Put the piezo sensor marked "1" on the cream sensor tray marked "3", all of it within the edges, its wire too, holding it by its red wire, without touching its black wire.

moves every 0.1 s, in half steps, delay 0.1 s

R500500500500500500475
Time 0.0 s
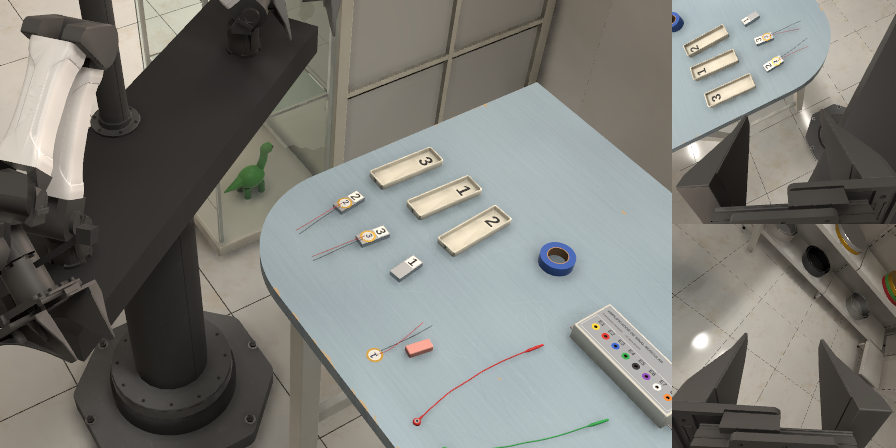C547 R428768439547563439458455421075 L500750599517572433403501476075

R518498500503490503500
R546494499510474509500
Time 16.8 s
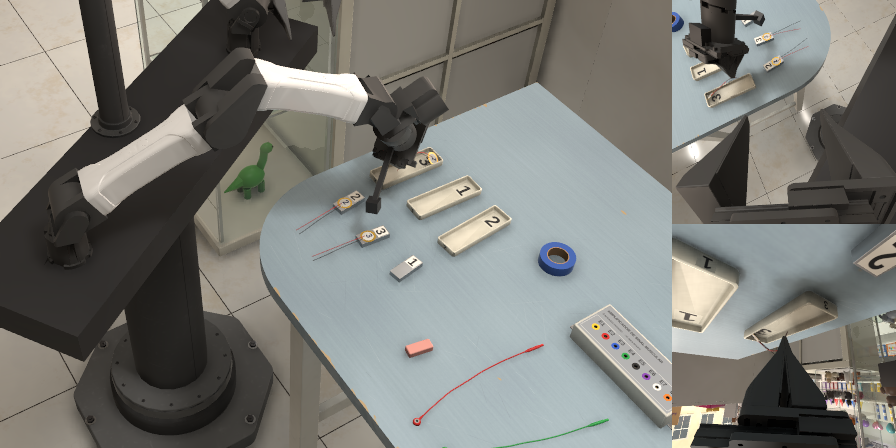C547 R541797568526576560409498542000 L500750599517572433403501476075

R488522497
hold
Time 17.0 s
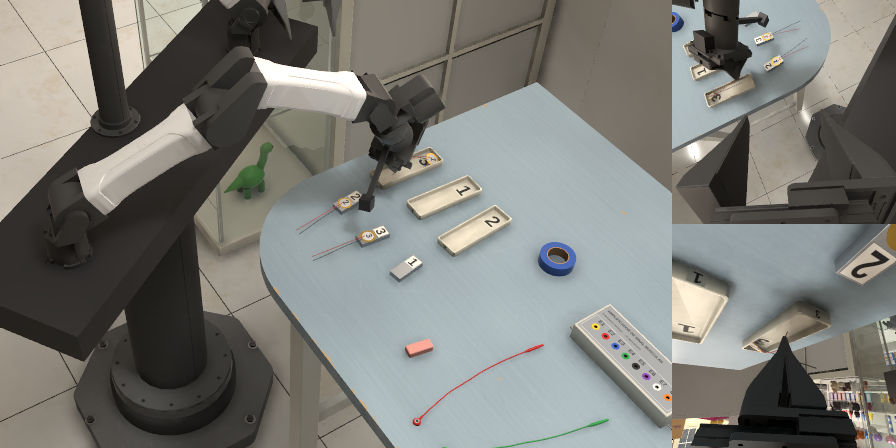C547 R539800567526579555411498546000 L500750599517572433403501476075

R496510499497502503500
hold
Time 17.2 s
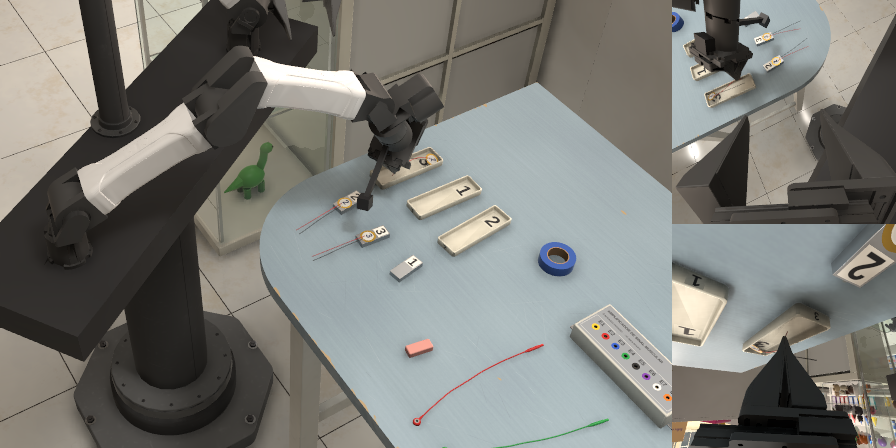C547 R539800567527580554411499546000 L500750599517572433403501476075

hold
hold
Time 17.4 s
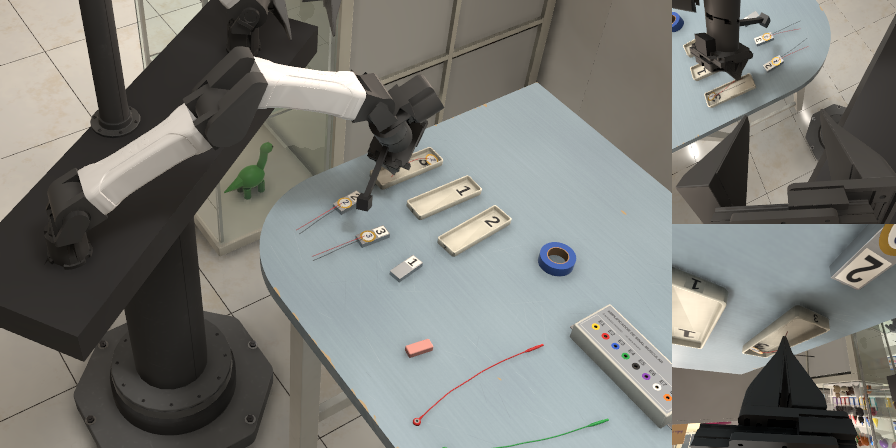C547 R539800567526580553412498547000 L500750599517572433403501476075

hold
hold
hold
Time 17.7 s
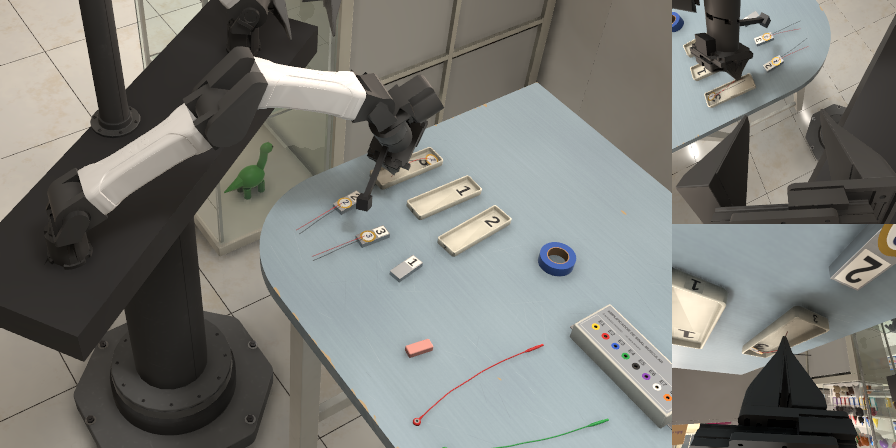C547 R539800567526580553412498547000 L500750599517572433403501476075

hold
hold
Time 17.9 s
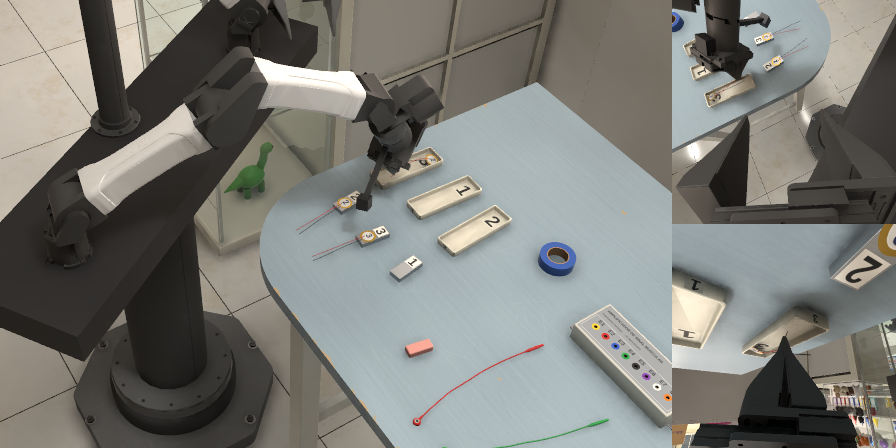C547 R539800567526580553412498547000 L500750599517572433403501476075

hold
hold
hold
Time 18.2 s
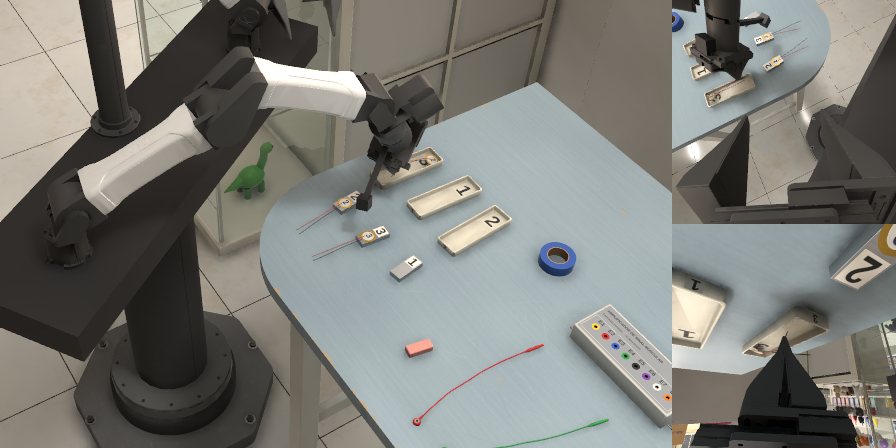C547 R539800567526580553412498547000 L500750599517572433403501476075

hold
hold
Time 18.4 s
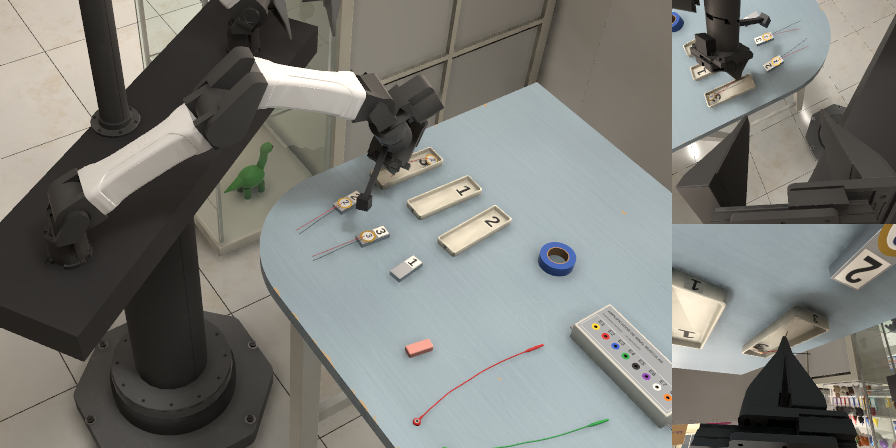C547 R539800567526580553412498547000 L500750599517572433403501476075

hold
hold
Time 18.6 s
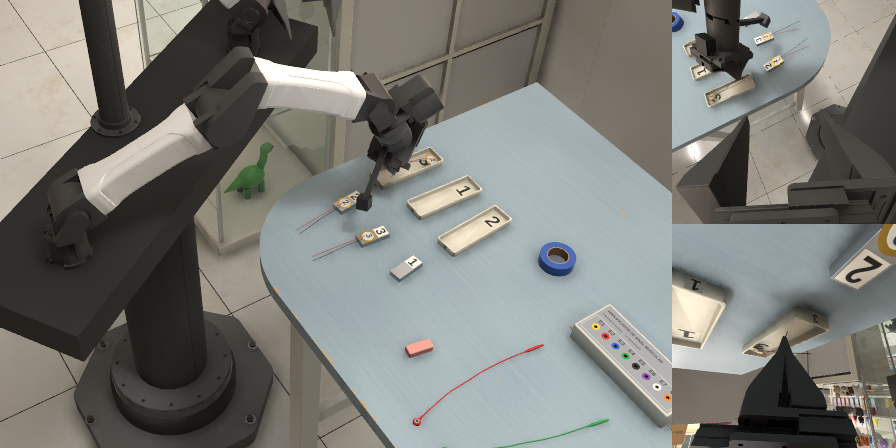C547 R539800567526580553412498547000 L500750599517572433403501476075

hold
hold
hold
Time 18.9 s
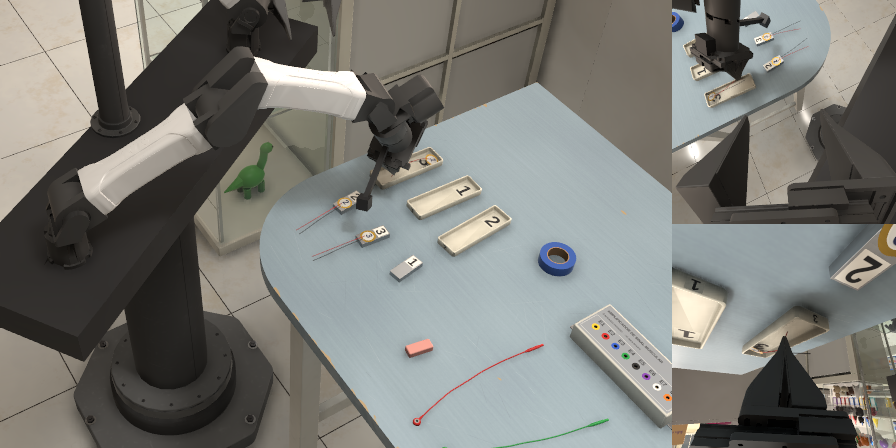C547 R539800567526580553412498547000 L500750599517572433403501476075

hold
hold
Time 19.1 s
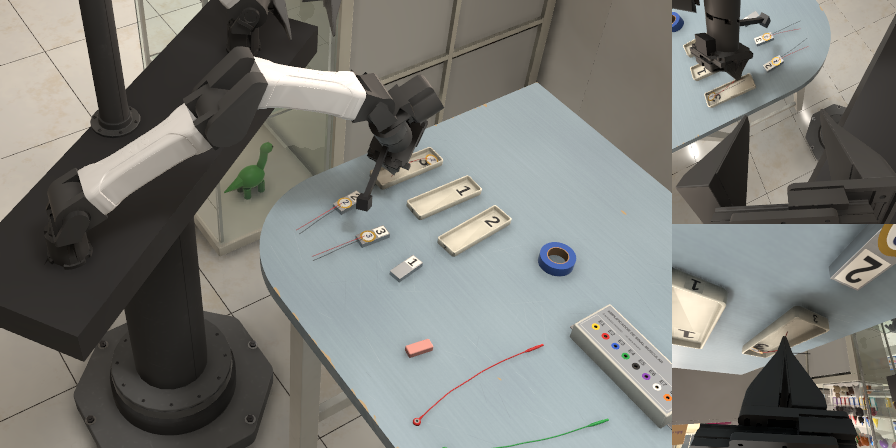C547 R539800567526580553412498547000 L500750599517572433403501476075

hold
hold
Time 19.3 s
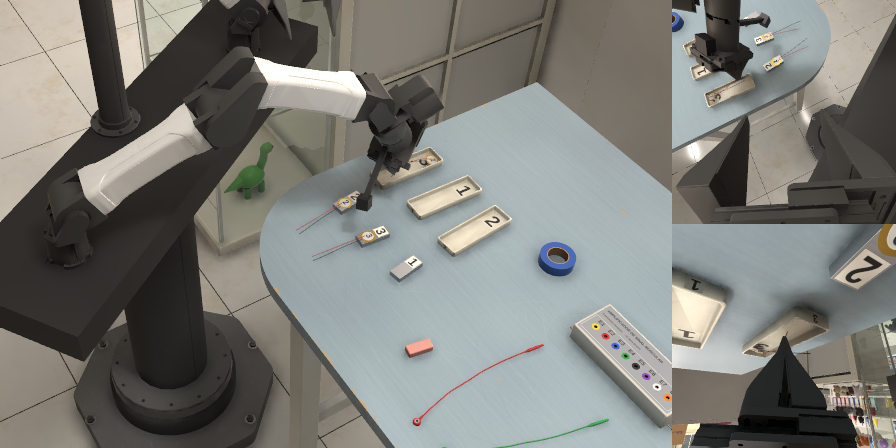C547 R539800567526580553412498547000 L500750599517572433403501476075

hold
hold
hold
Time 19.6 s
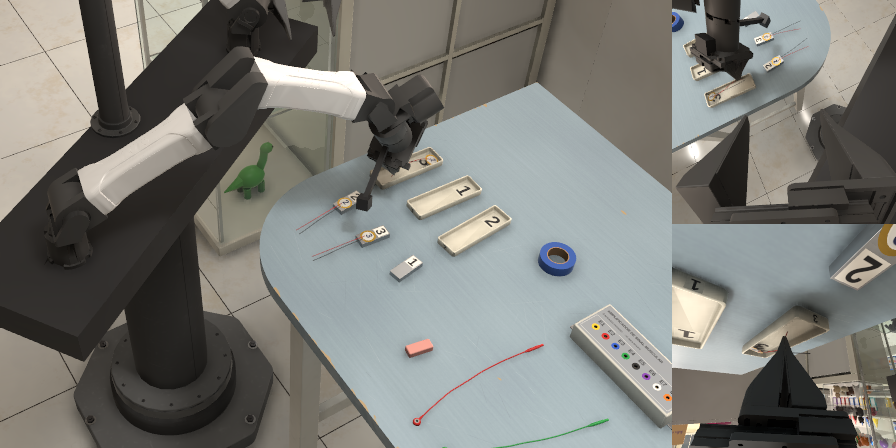C547 R539800567526580553412498547000 L500750599517572433403501476075

hold
hold
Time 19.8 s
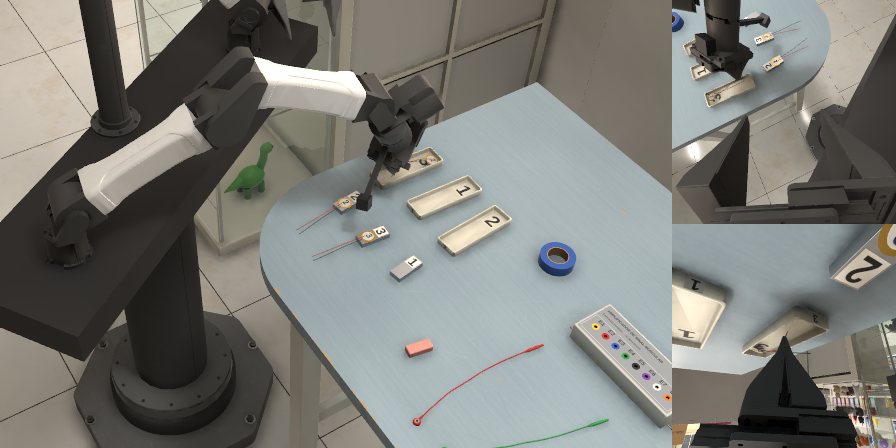C547 R539800567526580553412498547000 L500750599517572433403501476075

hold
hold
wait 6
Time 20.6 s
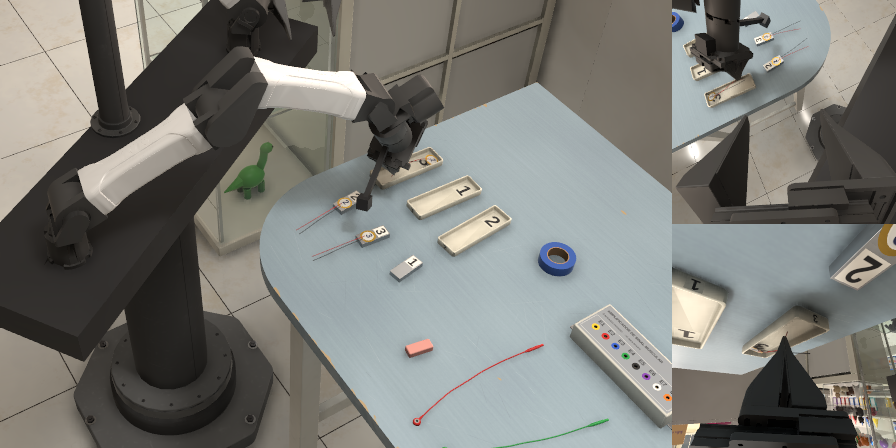C547 R539800567526580553412498547000 L500750599517572433403501476075

hold
hold
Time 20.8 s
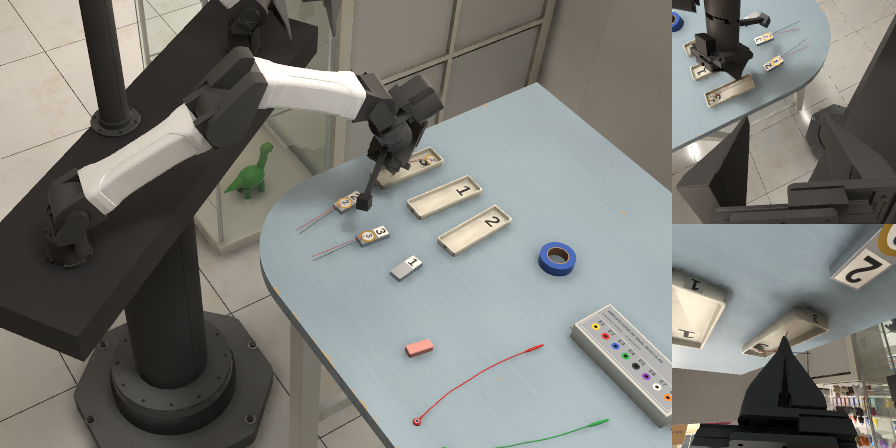C547 R539800567526580553412498547000 L500750599517572433403501476075

hold
hold
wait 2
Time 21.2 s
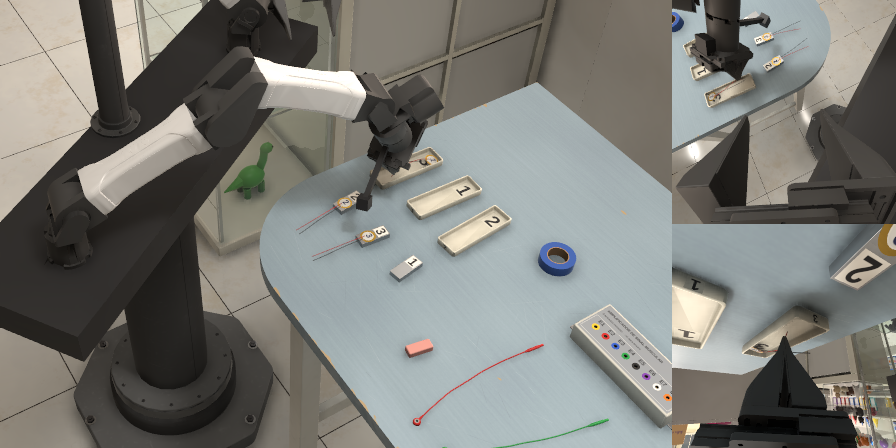C547 R539800567526580553412498547000 L500750599517572433403501476075

hold
hold
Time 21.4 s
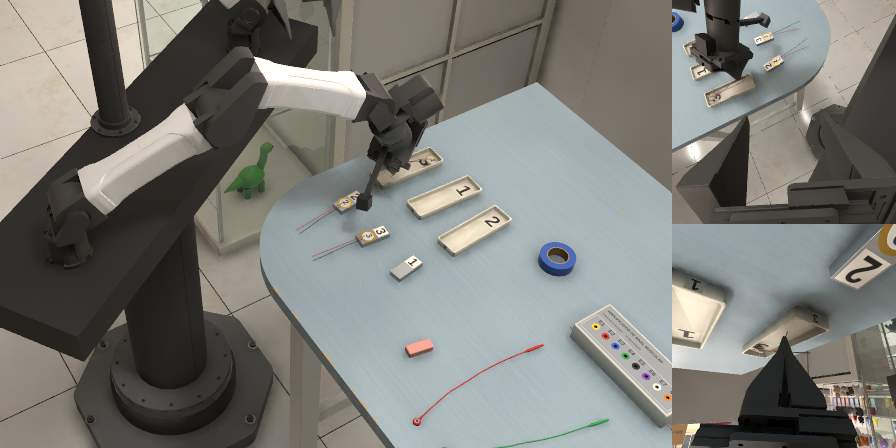C547 R539800567526580553412498547000 L500750599517572433403501476075

hold
hold
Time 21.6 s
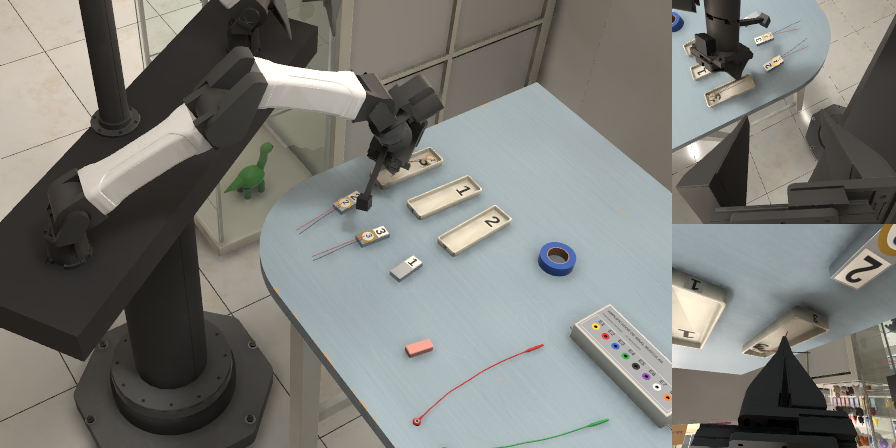C547 R539800567526580553412498547000 L500750599517572433403501476075

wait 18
R496512501497502503500
R493518502495502503500
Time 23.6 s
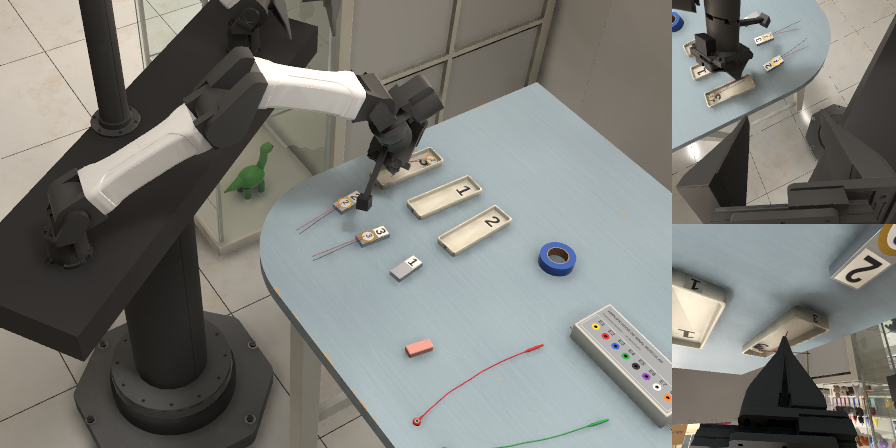C547 R539800567526580553412498547000 L500750599517572433403501476075

R493516502495502503500
hold
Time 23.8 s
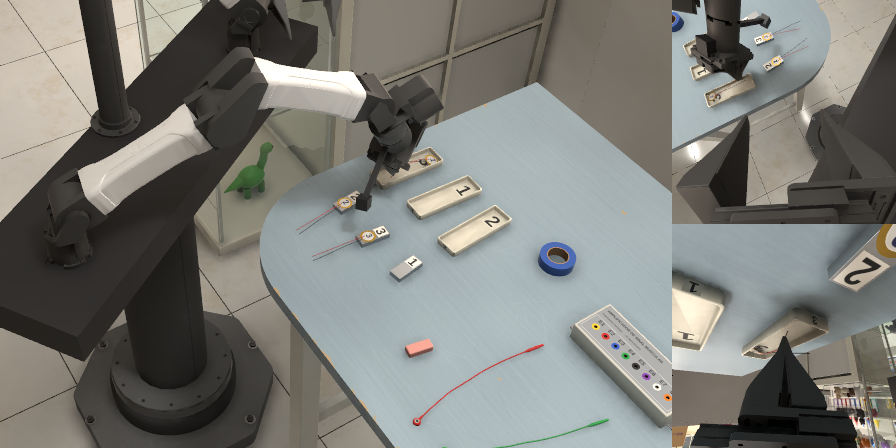C547 R538801567526581552412498547000 L500750599517572433403501476075

hold
R498510500
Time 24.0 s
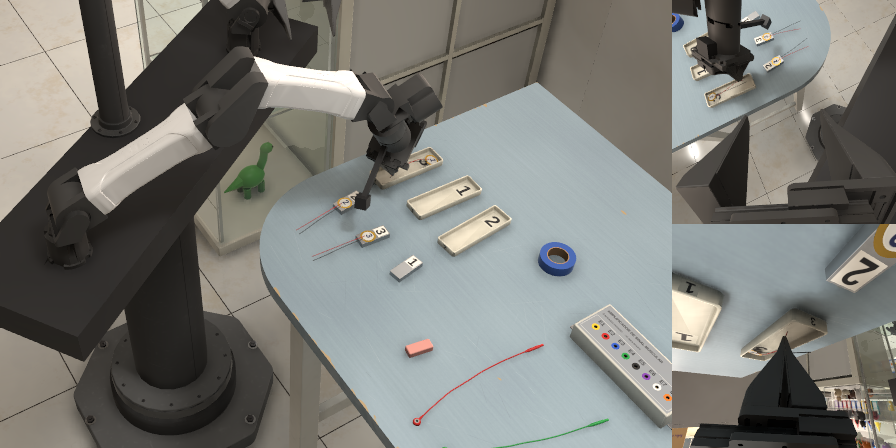C547 R538801568526582552412498547000 L500750599517572433403501476075

hold
hold
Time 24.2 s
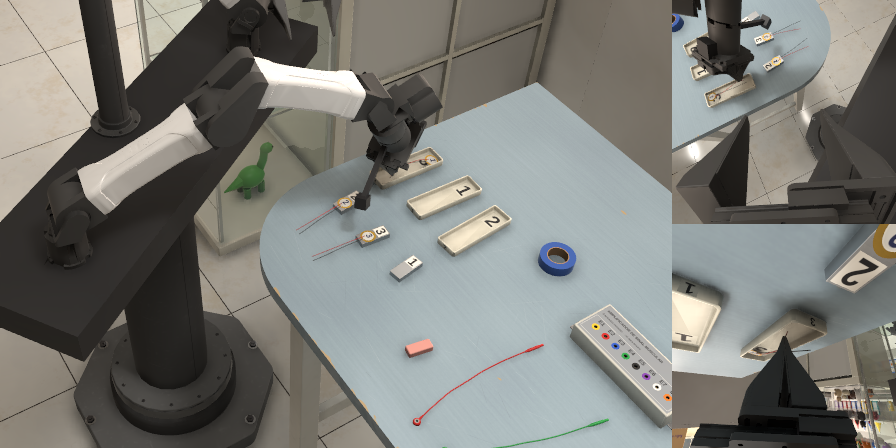C547 R538801567526582552412498547000 L500750599517572433403501476075

hold
hold
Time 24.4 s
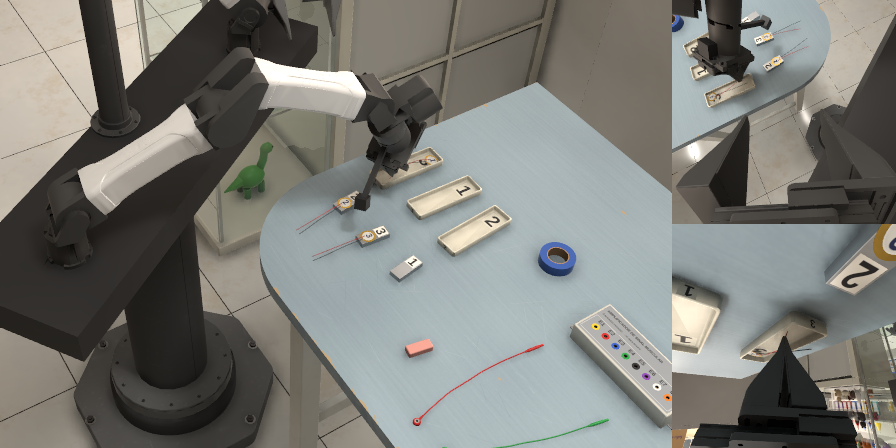C547 R538802567526582552412498547000 L500750599517572433403501476075

hold
hold
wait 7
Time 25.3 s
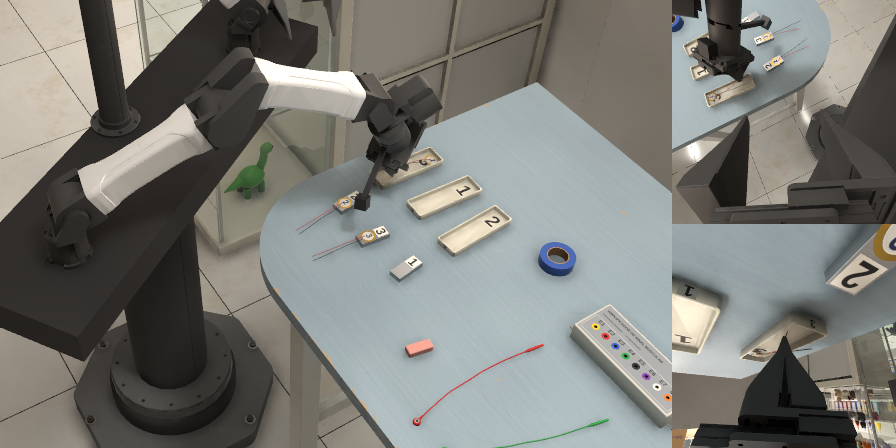C547 R538802567526582552412498547000 L500750599517572433403501476075

hold
hold
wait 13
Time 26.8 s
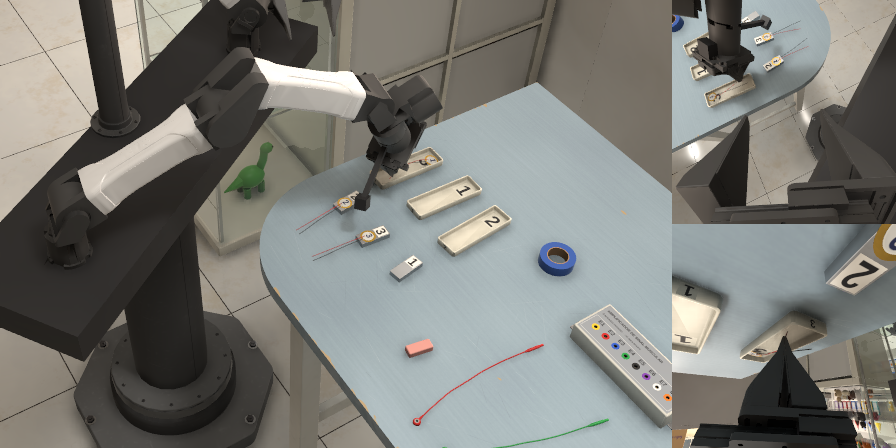C547 R538802567526582552412498547000 L500750599517572433403501476075

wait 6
R498506500500500502510
R498506500500500502507
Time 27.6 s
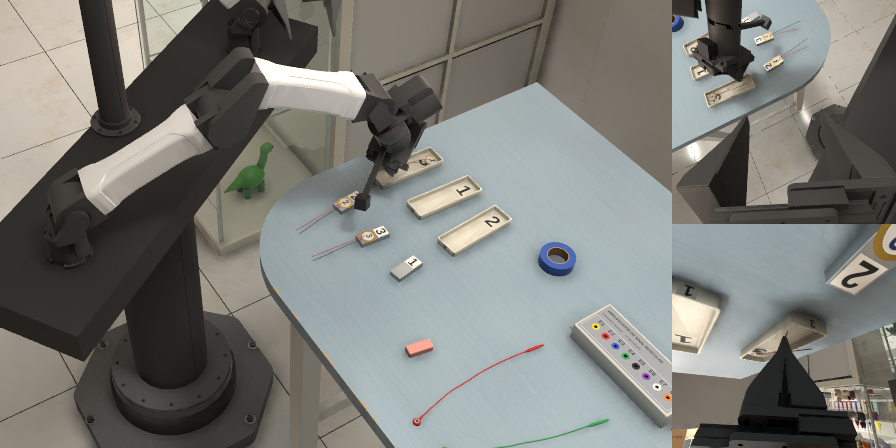C547 R538802567526582552412498547000 L500750599517572433403501476075

hold
hold
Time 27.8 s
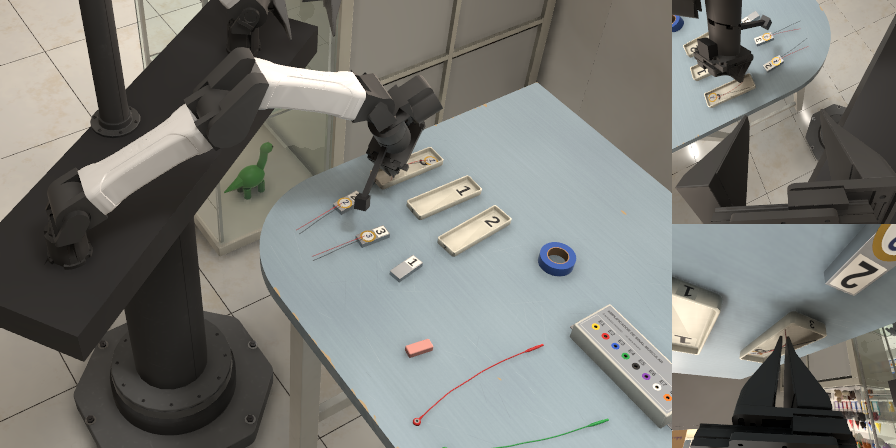C547 R538802567526582552412498547004 L500750599517572433403501476075

R498506501
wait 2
R498506501500500500505
R499506504
